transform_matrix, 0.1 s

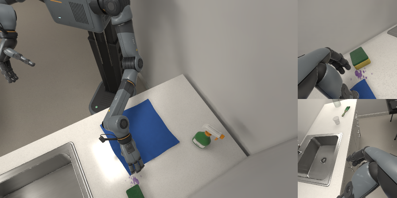R 477 -66 1264, 33 69 -65, 61 -68 -41, 96, tips 17 -13 122, 29 106 124, 6 107 125, -18 107 121. L 663 462 985, 24 10 -97, -62 -75 -23, 52, tips 17 -12 123, 27 -81 125, 6 -81 124, -16 -81 121. Camera 780 560 1890, -47 -11 -88, -28 96 3
right matrix: 0.721 0.609 0.329 0.477 0.260 -0.679 0.687 -0.066 0.642 -0.410 -0.648 1.264; gripper: 0.096; thumb: 0.017 -0.013 0.122; index: 0.029 0.106 0.124; middle: 0.006 0.107 0.125; ring: -0.018 0.107 0.121
left matrix: 0.745 -0.623 0.238 0.663 -0.656 -0.749 0.095 0.462 0.119 -0.227 -0.967 0.985; gripper: 0.052; thumb: 0.017 -0.012 0.123; index: 0.027 -0.081 0.125; middle: 0.006 -0.081 0.124; ring: -0.016 -0.081 0.121

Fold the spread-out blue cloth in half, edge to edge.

right matrix: 0.721 0.610 0.329 0.477 0.260 -0.679 0.687 -0.065 0.642 -0.410 -0.648 1.264
left matrix: 0.744 -0.621 0.246 0.667 -0.656 -0.749 0.093 0.455 0.126 -0.230 -0.965 0.983; thumb: 0.016 -0.013 0.123; middle: 0.006 -0.082 0.124
